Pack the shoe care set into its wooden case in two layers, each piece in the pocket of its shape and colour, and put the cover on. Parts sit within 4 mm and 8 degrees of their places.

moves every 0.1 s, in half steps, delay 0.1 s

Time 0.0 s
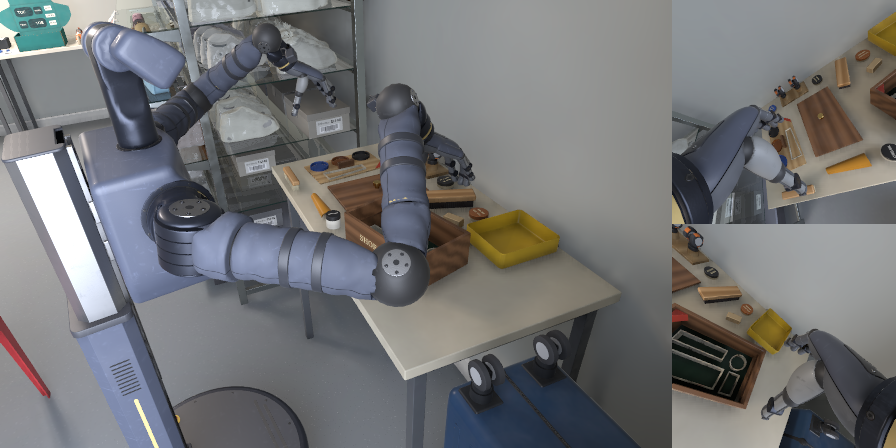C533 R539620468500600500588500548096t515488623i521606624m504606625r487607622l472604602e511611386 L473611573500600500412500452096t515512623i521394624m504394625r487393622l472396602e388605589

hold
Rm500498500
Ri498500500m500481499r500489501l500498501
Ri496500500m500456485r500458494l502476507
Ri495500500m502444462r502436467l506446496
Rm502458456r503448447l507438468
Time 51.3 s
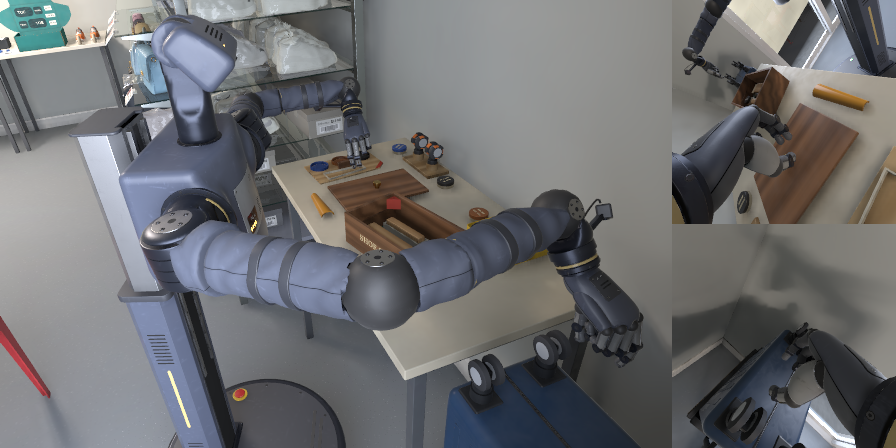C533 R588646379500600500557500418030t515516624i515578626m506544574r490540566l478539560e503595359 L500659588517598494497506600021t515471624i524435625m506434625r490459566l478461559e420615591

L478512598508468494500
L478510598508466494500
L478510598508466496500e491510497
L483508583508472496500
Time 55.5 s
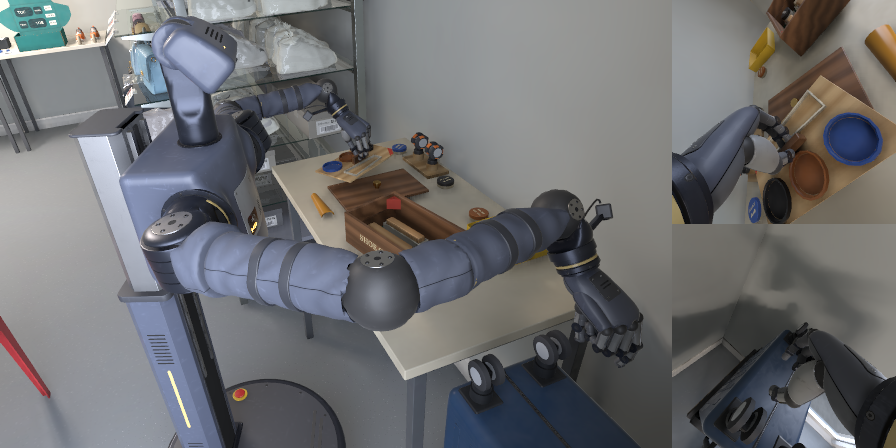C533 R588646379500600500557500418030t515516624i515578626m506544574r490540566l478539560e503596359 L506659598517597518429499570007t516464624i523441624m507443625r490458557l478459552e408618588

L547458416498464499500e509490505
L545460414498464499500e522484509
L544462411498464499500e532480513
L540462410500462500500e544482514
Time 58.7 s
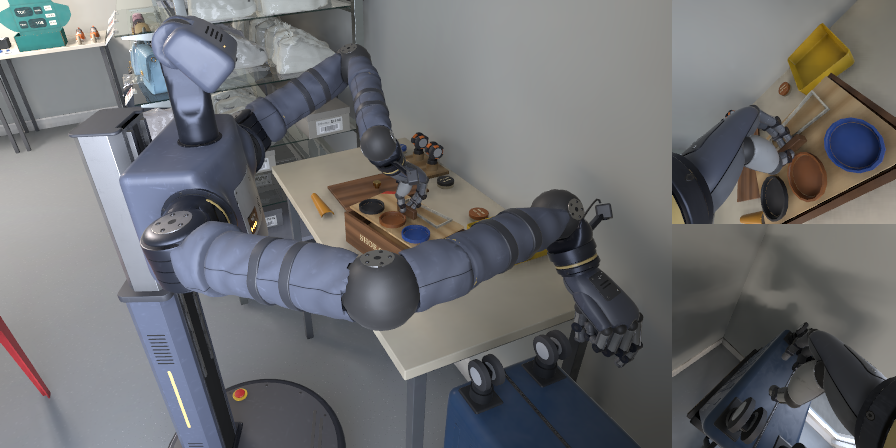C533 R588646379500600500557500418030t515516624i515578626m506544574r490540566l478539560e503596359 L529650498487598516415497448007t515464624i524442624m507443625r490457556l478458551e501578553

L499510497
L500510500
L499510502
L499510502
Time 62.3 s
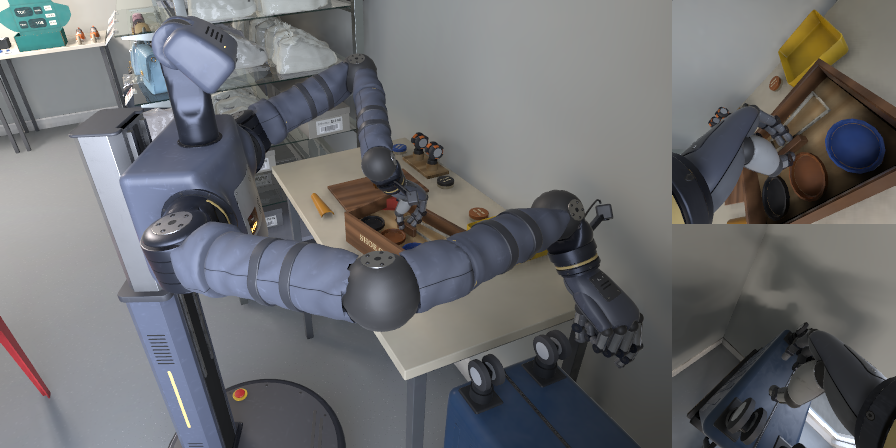C533 R588646379500600500557500418030t515516624i515578626m506544574r490540566l478539560e503596359 L529659498487598516415497448016t515469624i523438625m506437626r490460565l478460558e503583552

L498450499l501500501
L500460500l500500501
L500482500
Ll500501501
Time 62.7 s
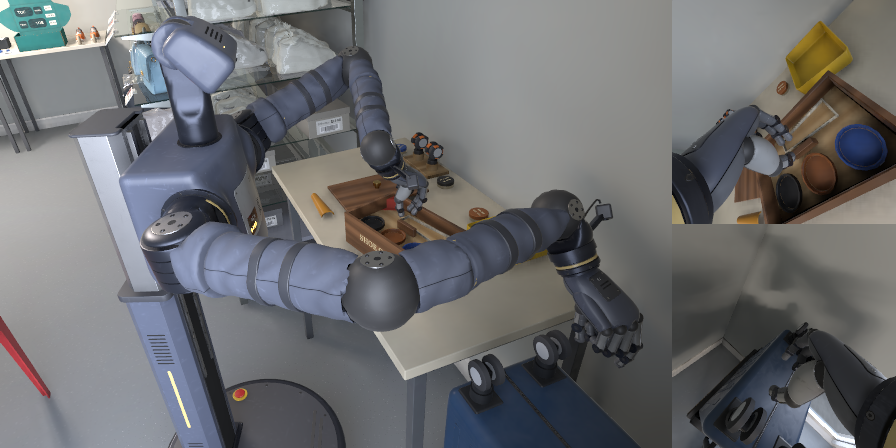C533 R588646379500600500557500418030t515516624i515578626m506544574r490540566l478539560e503596359 L529652497487598516415497448016t515469624i523437625m506437626r490460566l478460559e501579553

hold
hold
Lt500502501i500497501m500501499
Lt500512502i499486503m499510492
Lt500527502i498471502m499519475
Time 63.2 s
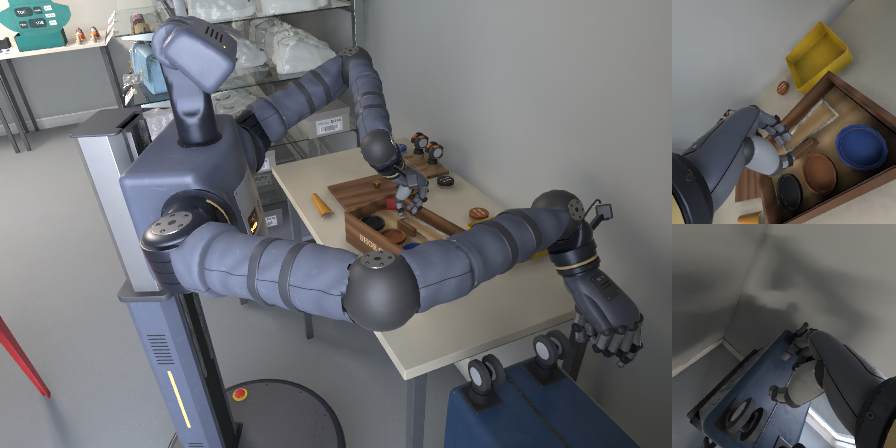C533 R588646379500600500557500418030t515516624i515578626m506544574r490540566l478539560e503596359 L529652497487598516415497448020t515472625i523433627m506440623r490460566l478461560e501579553

Lt500537499i494465498m500518459
Lt500532497i495471496m501507462
Li494484496m501502477
hold
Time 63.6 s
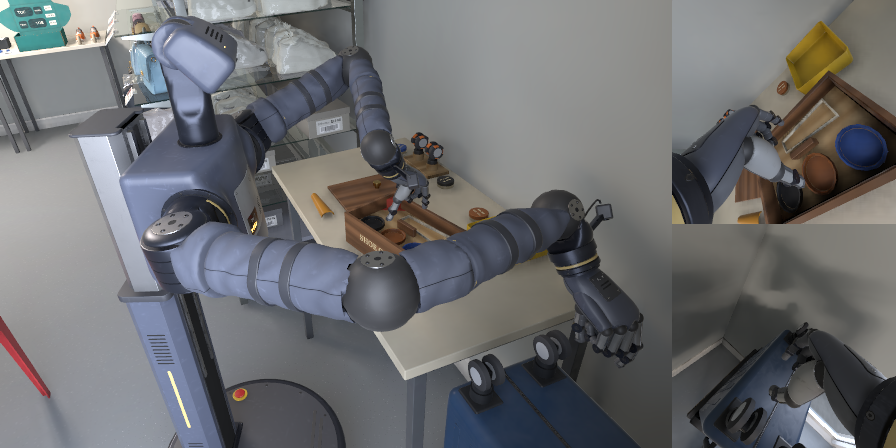C533 R588646379500600500557500418030t515516624i515578626m506544574r490540566l478539560e503596359 L529652497487598516415497448069t515509624i518396624m506456579r490460566l478461560e501579553

Lm500501495
Li499501500
L501498517t500492501i499509502
L504492546498502499500t501489501i500511501e468500546
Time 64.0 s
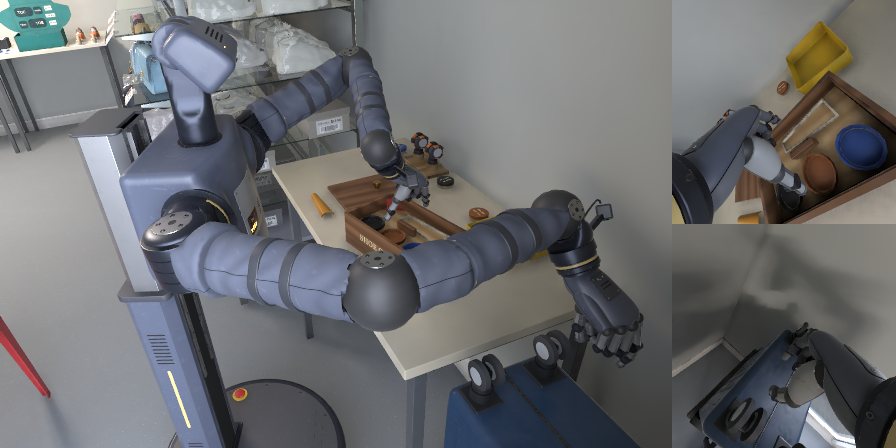C533 R588646379500600500557500418030t515516624i515578626m506544574r490540566l478539560e503596359 L529652499487598516415497448068t515510624i515397624m506457575r490460566l478461560e501579554

L505488575t500486501i500516501e445500572
L506486597497500497500t500488500e427510588
L507486606497500497500t500494501i500506501m500500499e414522594
L509486608497500497500t500497500i500502500m500499500e405528589
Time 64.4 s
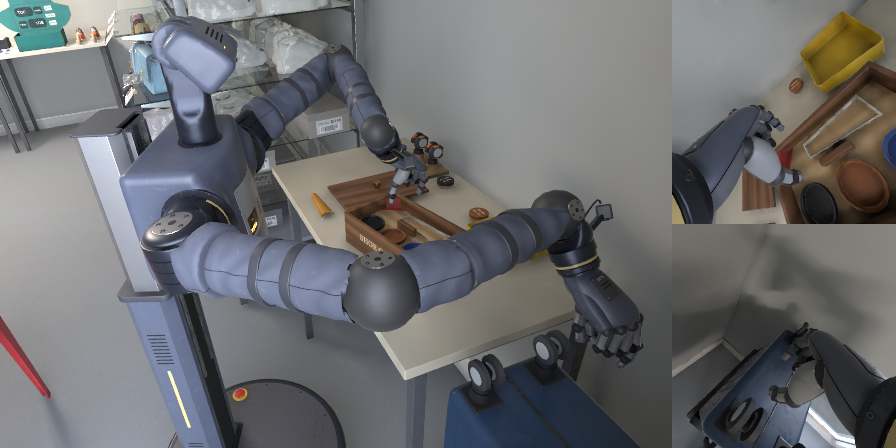C533 R588646379500600500557500418030t515516624i515578626m506544574r490540566l478539560e503596359 L530649518489598513414497449045t515495625i515412626m506457574r490460566l478461560e485582572

L509488608497500497500t500494500i500506500m500500499e403536577
L509488608t501486499i501514499m500500497r500500497l501499498e405542565
L509488608499502497500t500500499i500499500m500500501r501500500l501500500e407546553
L510490609497502497500t500504500m500500501r500500501e410548542
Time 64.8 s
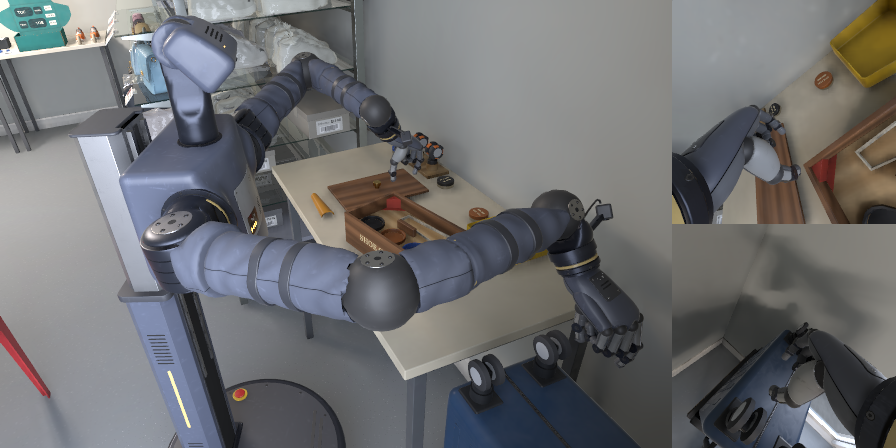C533 R588646379500600500557500418030t515516624i515578626m506544574r490540566l478539560e503596359 L532646542491599511414498449032t516486624i516422625m506457572r490460564l479461558e464591587

L510492609497500497500
L509492608499500497500
L509492608499500497500
L509494608497500497500
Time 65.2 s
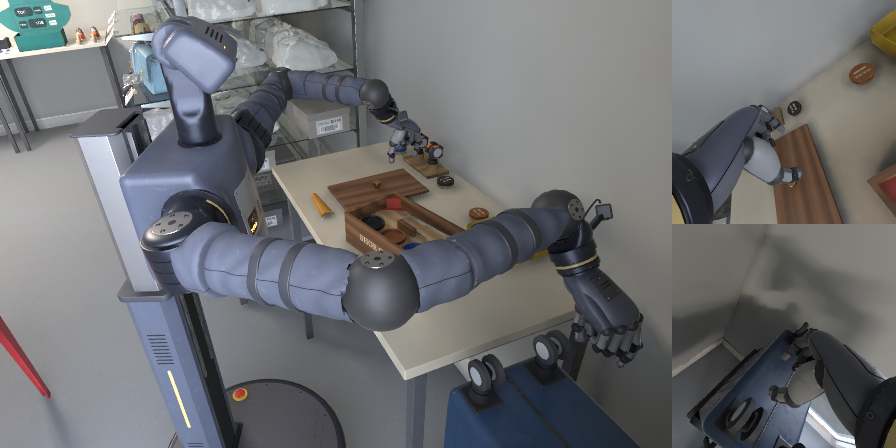C533 R588646379500600500557500418030t515516624i515578626m506544574r490540566l478539560e503596359 L534644566492599509414498450043t515493625i515413626m506457574r490460566l479461560e448601592

L509496608497502497500
L509498608499502497500
L510500609499500497500
L510502609497500497500
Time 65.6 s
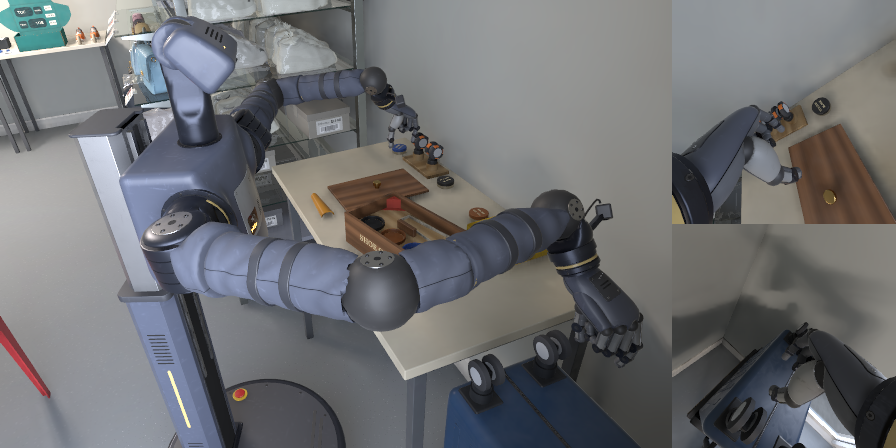C533 R588646379500600500557500418030t515516624i515578626m506544574r490540566l478539560e503596359 L536644590494600506413498450043t515493625i515413626m506457574r490460566l479461560e440607593

L509504608
L509506608499500497500
L510510609497502495500
L509514606
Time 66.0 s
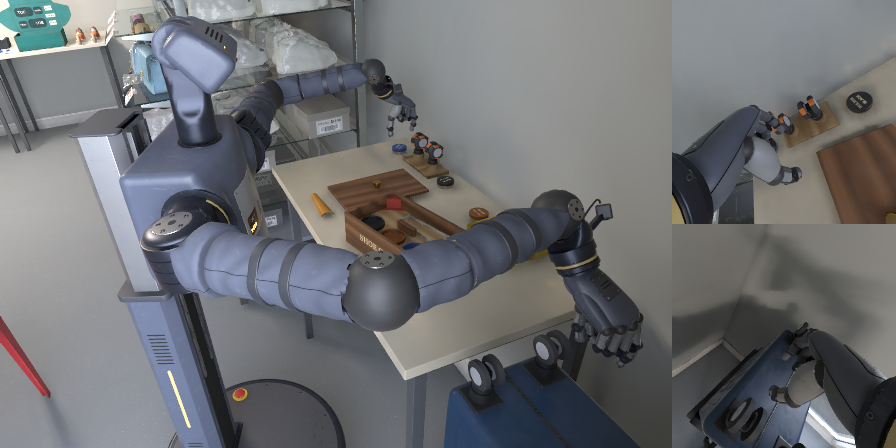C533 R588646379500600500557500418030t515516624i515578626m506544574r490540566l478539560e503596359 L538645614496600504413498451043t515493625i515413626m506457574r490460566l479461560e439607593

L509522606499500497500
L510528604497500497500
L509538600497500497500
L509550594497500497500
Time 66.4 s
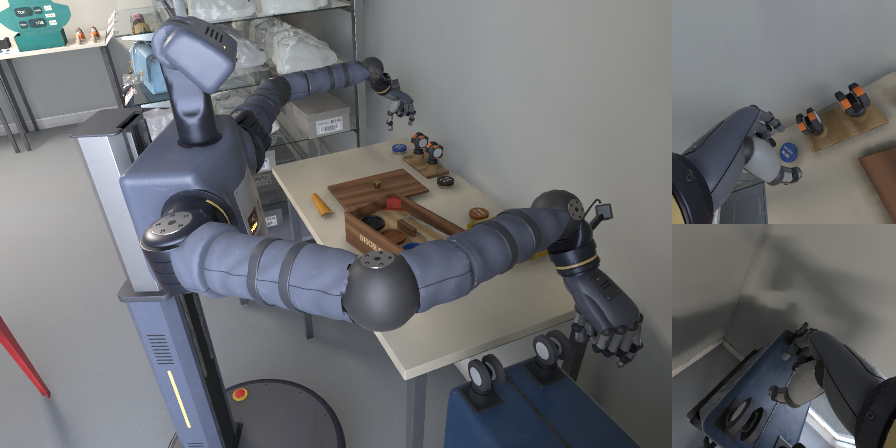C533 R588646379500600500557500418030t515516624i515578626m506544574r490540566l478539560e503596359 L540652637498600501413499451043t515493625i515413626m506457574r490460566l479461560e447603593

L507552576e562486485
L505548550501500498500e551494487
L504534527
L501520511501500498500
